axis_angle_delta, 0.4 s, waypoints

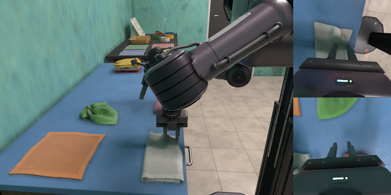R 475 -249 865, 35 2 -94, 5 -100 -1, 32. L 330 5 796, 1 -17 -99, -100 -4 0, 32. Base. Camera 324 715 1285, 12 -91 -41, -99 -12 -4

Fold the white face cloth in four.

right position: 0.0 0.0 0.0
left position: 0.1 0.0 -0.8; rotation: 0.07 0.92 -0.39 0.1
base: 0.0 0.0 0.0
